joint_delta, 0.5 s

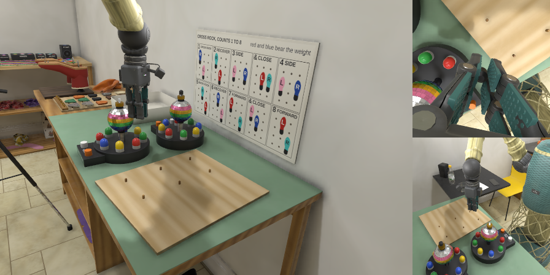R joints 151 18 25 114 -36 -51 101, 656 -136 1024, 0 0 -100, -87 -49 0, 12. Torso joints 567. Camera 214 -872 1305, 66 64 -39, 71 -70 5

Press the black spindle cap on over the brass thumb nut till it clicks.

R477424575413562452527488
